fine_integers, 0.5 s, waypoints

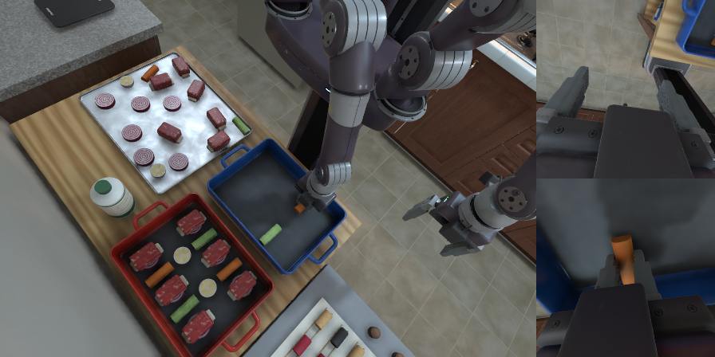R 289 207 32, 0 -1 -100, 0 -100 1, 23. L 216 446 231, 0 0 -100, 1 -100 0, 94. Base. Camera 638 256 774, -38 -21 -90, -72 67 15
28898,20700,3162,31305,46,-76,2290,21624,44576,23078,31404,183,-56,9400,0,0,0

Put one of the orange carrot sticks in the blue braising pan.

28895,20581,2152,31337,41,-58,1907,21585,44569,23081,31404,184,-53,9400,12,-1,-2
